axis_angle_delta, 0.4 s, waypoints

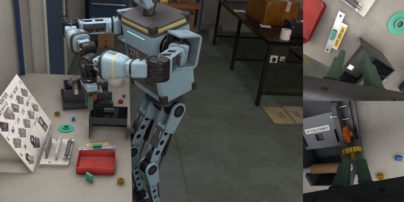R 359 -89 162, -8 -16 -98, 28 94 -17, 13. L 498 217 196, -1 0 -100, -15 -99 0, 32. Base. Camera 1130 1573 959, -53 -73 -44, -83 56 7

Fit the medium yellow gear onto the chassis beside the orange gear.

right position: -2.7 2.5 -0.5; rotation: -0.13 0.29 0.95 37.8; gripper: 0.0
left position: 0.0 0.0 -0.1
base: 0.0 0.0 0.0
